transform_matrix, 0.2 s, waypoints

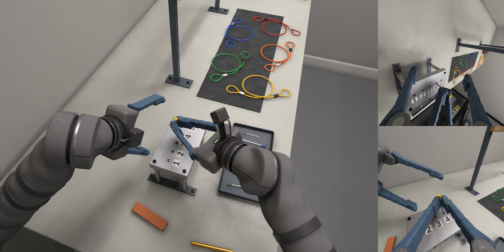R 596 165 162, 32 89 -33, 95 -29 13, 2. L 565 228 159, 71 1 -71, 71 1 71, 124. Camera 282 -23 650, 53 27 -80, 45 -89 0
right matrix: -0.016 0.948 0.319 0.596 0.357 -0.292 0.887 0.165 0.934 0.128 -0.334 0.162; gripper: 0.002
left matrix: -0.015 0.707 0.708 0.565 1.000 0.012 0.009 0.228 -0.003 0.708 -0.707 0.159; gripper: 0.124

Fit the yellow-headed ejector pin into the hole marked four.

right matrix: 0.081 0.956 0.283 0.602 0.330 -0.294 0.897 0.163 0.940 0.020 -0.339 0.159; gripper: 0.000
left matrix: -0.015 0.707 0.707 0.566 1.000 0.012 0.009 0.229 -0.003 0.708 -0.707 0.159
